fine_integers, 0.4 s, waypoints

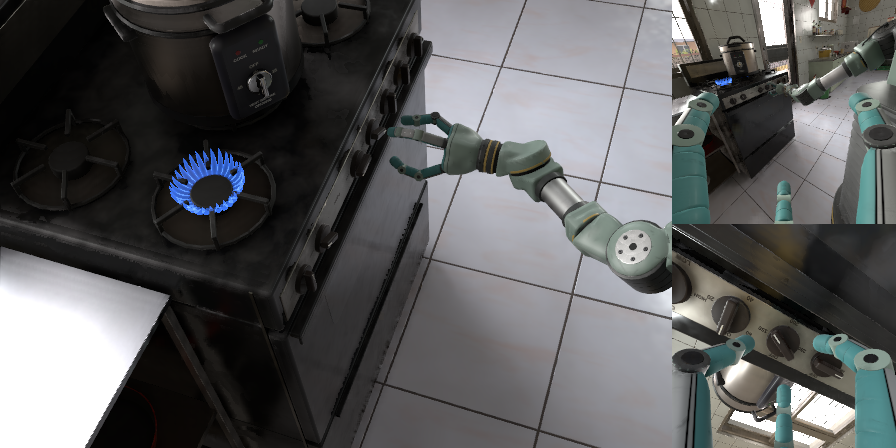R 509 -793 832, 71 -71 0, 71 71 0, 71, tips 0 -44 146, 38 22 147, -38 22 146. L 465 125 1022, -9 -99 -7, -92 6 38, 142, tips 0 82 147, 71 -41 147, -71 -41 147. Camera 920 136 1948, -16 -58 -80, -91 41 -11
50913,-79284,83249,6142,14853,-6114,7134,0,-4361,14647,3783,2184,14666,-3782,2192,14624,46516,12541,102202,13767,-10107,8221,14210,0,8202,14656,7111,-4104,14652,-7109,-4106,14652

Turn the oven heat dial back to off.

52924,-81247,83386,6206,14847,-6188,6126,0,-3861,14647,3461,2016,14673,-3382,1992,14624,46520,12535,102196,13759,-10109,8231,14210,0,8202,14656,7111,-4104,14652,-7109,-4106,14652
